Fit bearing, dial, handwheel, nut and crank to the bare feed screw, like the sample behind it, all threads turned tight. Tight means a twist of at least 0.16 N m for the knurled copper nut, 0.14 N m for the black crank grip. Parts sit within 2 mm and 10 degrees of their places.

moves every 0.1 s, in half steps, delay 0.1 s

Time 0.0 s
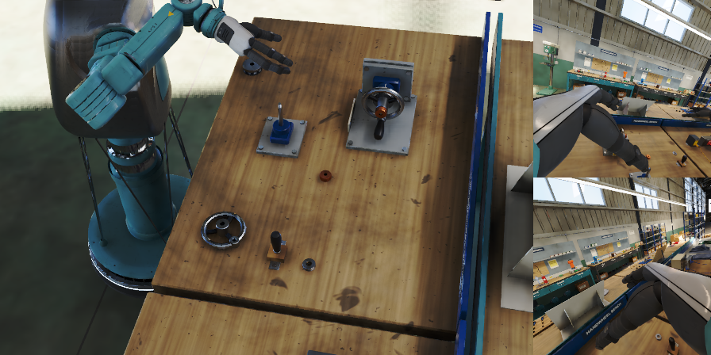C548 R491765573587549506517482403096t515488623i521606624m504606625e398765543 L471753691503549413402520508096t515512623i521394624m504394625e442794779

hold
B500497499
B499491496
B499482492
B498472488
B497463485
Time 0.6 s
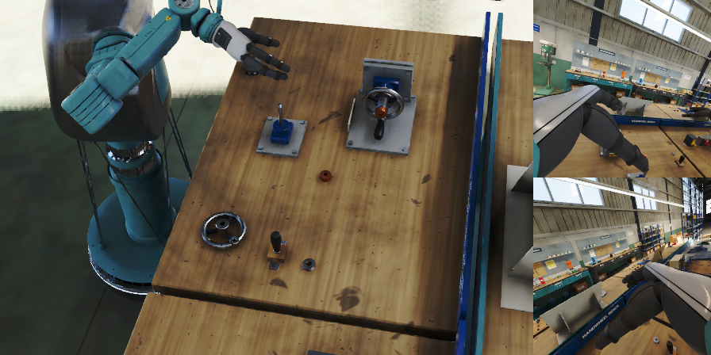C548 R489765563587549504514482403096t515488623i521606624m504606625e396765535 L472753682501549413402520510096t515512623i521394624m504394625e445794770

B496455482
B496449479
B495443476
B495438474
B494435473
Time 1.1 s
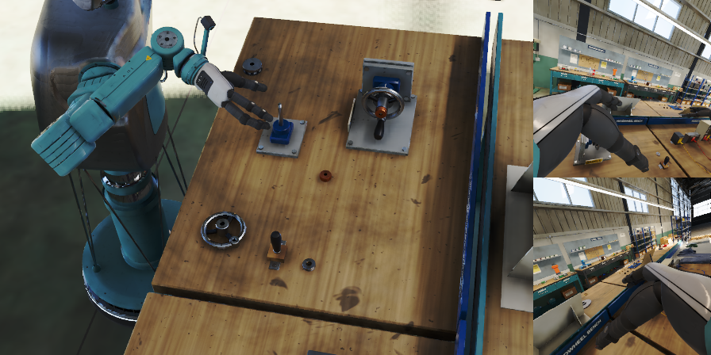C548 R480765524587549497506482402096t515488623i521606624m504606625e384765505 L472753645493549413404520518096t515512623i521394624m504394625e452794734

B494433472
B494432472
B494432472
B494434472
B494437473
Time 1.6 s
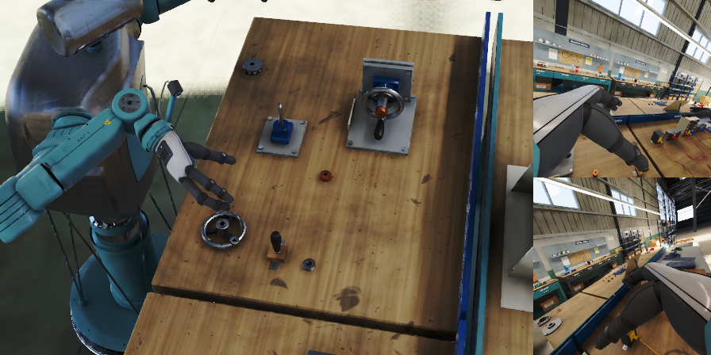C548 R462765476586549487496482402096t515488623i521606624m504606625e365765467 L468753596484549414406519529096t515512623i521394624m504394625e458794688

B495441475
B495446478
B496452480
B497459483
B498467486
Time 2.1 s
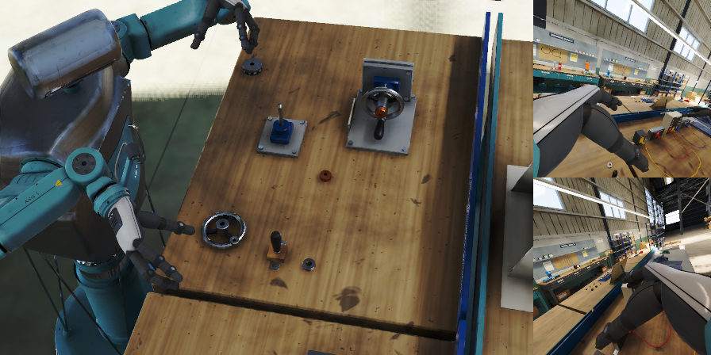C548 R445765440585549480488482402096t515488623i521606624m504606625e348765439 L460752560477549416409520536096t515512623i521394624m504394625e458794652

B498476490
B499485494
hold
hold
hold
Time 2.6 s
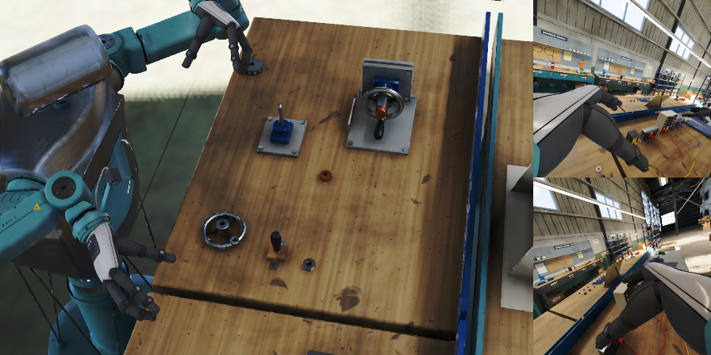C548 R441765432584549479486482403096t515488623i521606624m504606625e343765433 L458753551475549416410520538096t515512623i521394624m504394625e458794643

hold
hold
hold
hold
L512524492508504494500
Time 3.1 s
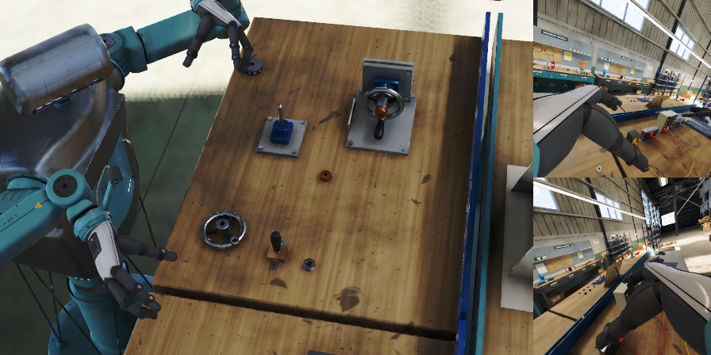C548 R441765432584549479486482403096t515488623i521606624m504606625e343765433 L459753551475549416410520538096t515512623i521394624m504394625e458794643

L524550484517510490500
L537576476524514484500
L545594470528516480500
L548604466530518475500
L548606466531520472500
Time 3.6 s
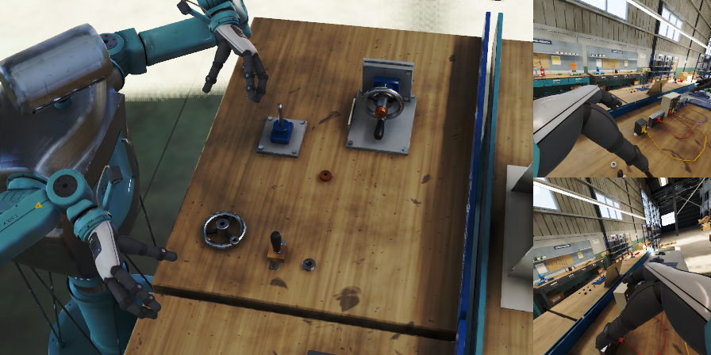C548 R441765432584549479486482403096t515488623i521606624m504606625e343765433 L468773545475569432419523553096t515512623i521394624m504394625e459801640

L548606466530520470500
L548606466527518469500
L546606467527518467500
L546608467527518467500
L546608467524518466500
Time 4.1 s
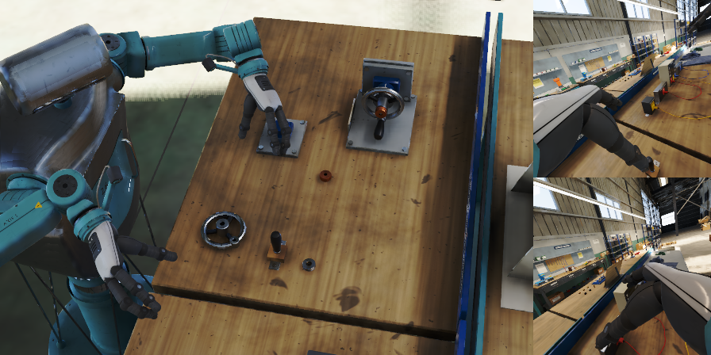C548 R441765432584549479486482403096t515488623i521606624m504606625e343765433 L481803537488589456437527573096t515512623i521394624m504394625e460810634

L546608467520520464500
L545608470518520463500
L544608470518518463500e495534485
L543606469515518462500e494532483
L540600472511518464500
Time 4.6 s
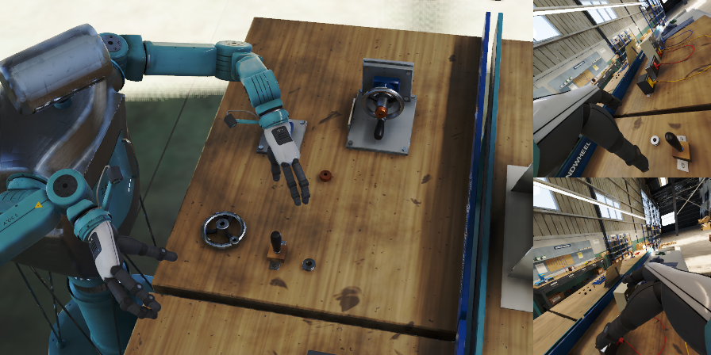C548 R441765432584549479486482403096t515488623i521606624m504606625e343765433 L494831529513595472461531587096t515512623i521394624m504394625e459819628

L534584477509514472500
L525564483507510477500
L516540488504506485500
L508522494502504490500
L504508498
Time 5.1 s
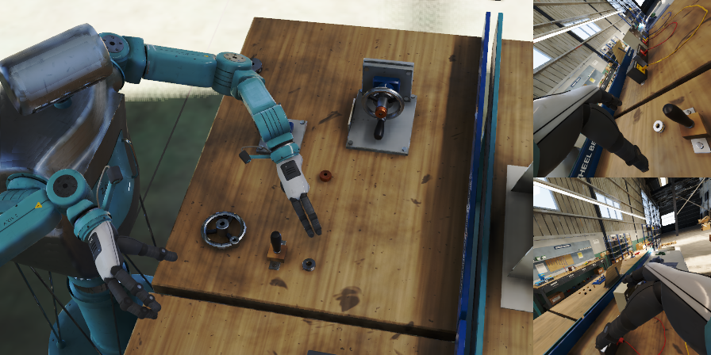C548 R441765432584549479486482403096t515488623i521606624m504606625e343765433 L500846525528593475475532591096t515512623i521394624m504394625e458825625

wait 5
Li501500500
Li502500500m501500500
Lm502500500
Li502500500
hold
hold
hold
hold
L503518483510500511500t500495501i500508501m500506500
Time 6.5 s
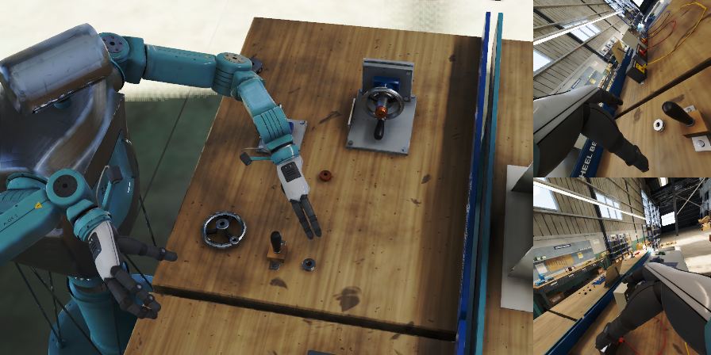C548 R441765432584549479486482403096t515488623i521606624m504606625e343765433 L500847525528593475476532592096t515512623i524395624m506394625e458826625

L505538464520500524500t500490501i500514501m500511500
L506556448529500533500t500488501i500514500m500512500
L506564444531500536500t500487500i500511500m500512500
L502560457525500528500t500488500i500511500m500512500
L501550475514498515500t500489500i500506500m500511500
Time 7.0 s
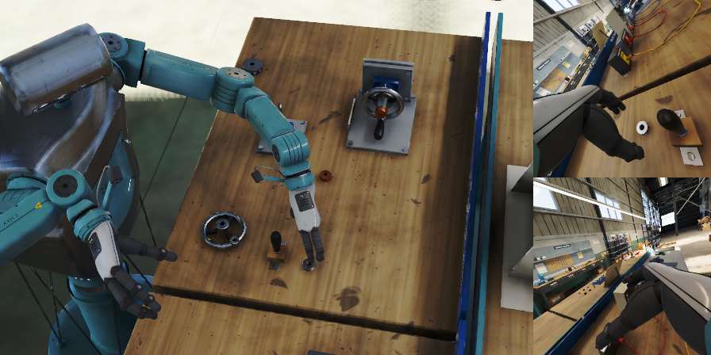C548 R441765432584549478486482403096t515488623i521606624m504606625e343765433 L501861515502600497471504596067t515495624i524414625m506411625e459821601

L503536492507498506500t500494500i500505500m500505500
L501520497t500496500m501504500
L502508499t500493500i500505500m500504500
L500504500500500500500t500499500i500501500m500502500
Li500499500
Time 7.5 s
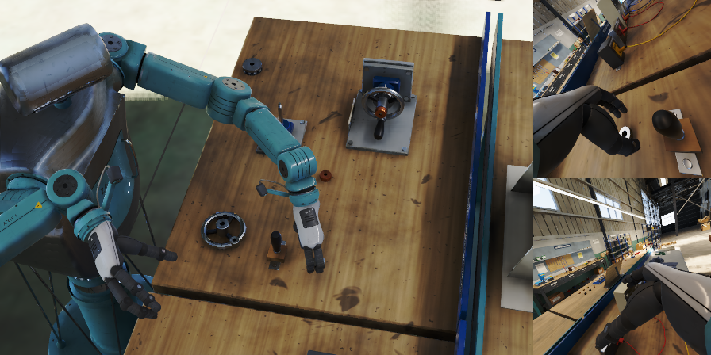C548 R441765432584549479486482403096t515488623i521606624m504606625e343765433 L501866514500600500471500596051t515486624i524421625m506419625e458821597

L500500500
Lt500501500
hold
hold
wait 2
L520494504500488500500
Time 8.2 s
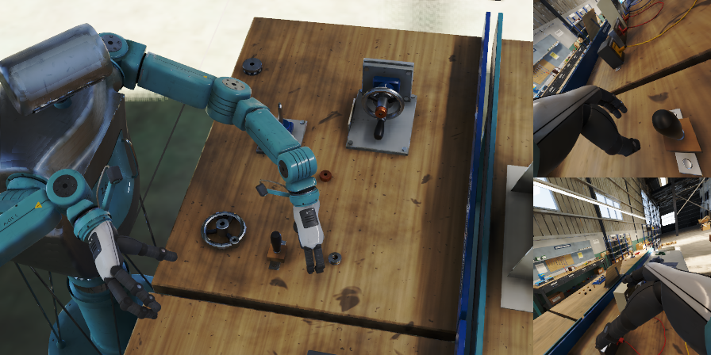C548 R441765432584549479486482403096t515488623i521606624m504606625e343765433 L501866514500600500471500596054t515488624i524419625m506419625e458821597

L540486510500474500500
L558480515500462500500
L565482516500458500500
L553498513500466500500
L534514506499478498500
